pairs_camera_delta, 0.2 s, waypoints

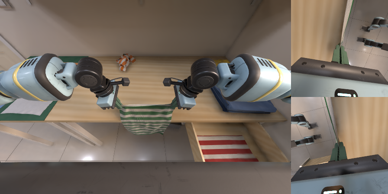R 130 42 462, -21 53 82, 0 -84 55, 2. L -124 42 461, 21 55 81, -1 83 -56, 2. Base. Head 0 52. Camera 1303, 0 -62 -78

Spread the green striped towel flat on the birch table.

R: position x=+0 y=-10 z=+31 rotation rx=+1.0 ry=+0.0 rz=+0.0 grip=+1 | L: position x=+0 y=-9 z=+32 rotation rx=+1.0 ry=+0.0 rz=+0.0 grip=-2 | base forward=+0 left=+0 turn_left=+0.0
